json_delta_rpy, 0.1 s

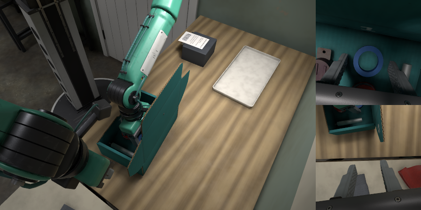R 704 -250 1036, -8 25 -97, 94 35 1, 41. L 612 -58 804, 26 8 -96, 34 -94 1, 70. Base. Camera 923 -278 1502, -44 40 -81, 68 74 -1

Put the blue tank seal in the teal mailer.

{"left": {"position": {"x": -0.3, "y": 1.3, "z": 22.4}, "rotation": {"roll": 0.1, "pitch": 0.1, "yaw": -0.5}, "grip": 0.58}}
